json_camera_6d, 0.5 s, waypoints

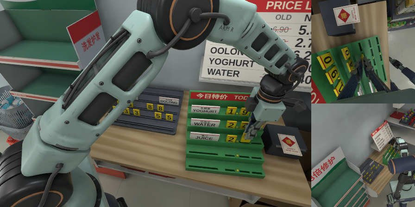R 343 111 612, 6 73 69, -14 69 -71, 5. Base. Camera 658, -5 -73 -68
{"arm": {"position": [0.343, 0.111, 0.612], "rotation": [0.988, 0.053, -0.143, -0.140, 0.686, -0.714], "gripper": 0.005}, "base": [0.000, 0.000, 0.000]}

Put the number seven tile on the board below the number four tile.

{"arm": {"position": [0.344, 0.114, 0.617], "rotation": [0.988, 0.053, -0.143, -0.140, 0.686, -0.714], "gripper": 0.000}, "base": [0.000, 0.000, 0.000]}
